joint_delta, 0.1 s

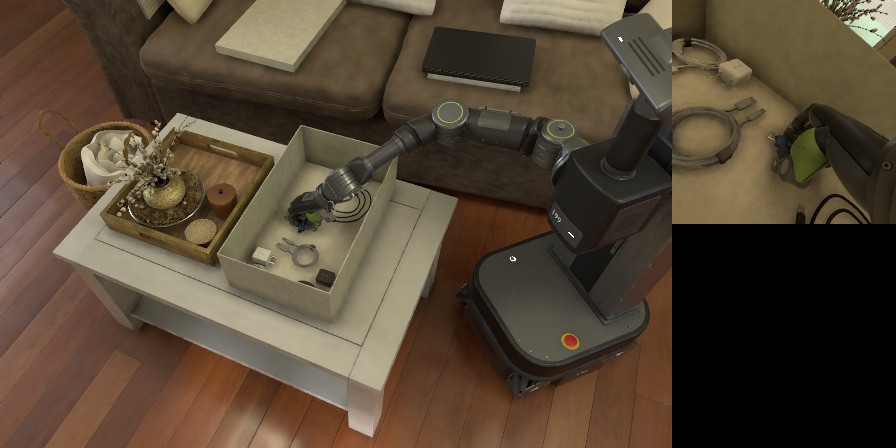R joints 87 51 76 61 65 49 -109, 652 -350 2, 11 13 -99, 74 -68 -1, 9, tips 18 32 97, 21 65 97, 6 50 62, -12 46 56, -25 44 52. Torso joints 352. Camera 834 503 1176, -18 -57 -80, -93 36 -4

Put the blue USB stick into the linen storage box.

R500500500501500500500504t500498500i500502501m500500501r500499500l500499500
